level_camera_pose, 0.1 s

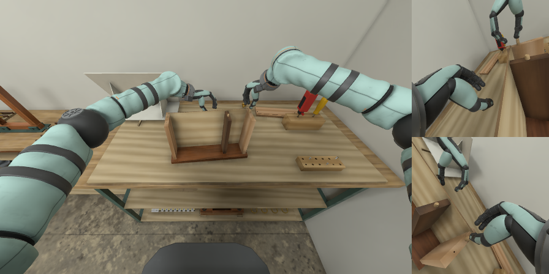R 169 317 478, 0 100 0, -34 0 94, 17, tips 12 24 104, 18 55 105, 3 54 105. L 23 370 520, 42 90 -12, -69 24 -69, 30, tips 13 -18 104, 18 -60 106, 4 -60 106. Base. Head 0 42. Camera 580, 0 72 69, 100 0 0
R542579370500600500466500594017t500500500i500500500m500500500 L506592380542590488431524431030t500500500i500500500m500500500 B500500500 E500500

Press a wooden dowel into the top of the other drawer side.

R542582370500600500466500594016i500501500 L506593380542590488431523431029t499500501
